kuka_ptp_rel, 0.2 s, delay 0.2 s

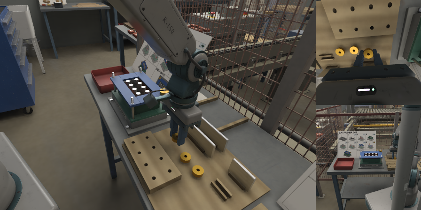R joints 47 30 26 110 -18 44 11, 484 -205 47, -1 0 -100, 36 93 0, 27. Torso joints 504. Base. Camera 143 -404 427, 64 51 -57, 64 -76 3

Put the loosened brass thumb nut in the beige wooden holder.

PTP_REL {A1 -0.64, A2 1.25, A3 -0.78, A4 0.38, A5 -0.74, A6 -1.60, A7 0.58}
GRIP(17.8)
